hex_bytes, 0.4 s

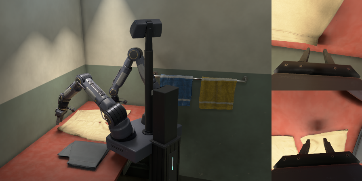R -170 836 1843, 0 100 0, -24 0 -97, 46. L -608 871 1873, -33 94 10, -23 2 -97, 46. Base. Camera 1768, -1 32 95, 100 2 0

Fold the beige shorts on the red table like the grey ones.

8017FF80080080080094C7F28278057EE7F07BB95D7B78AE7B0
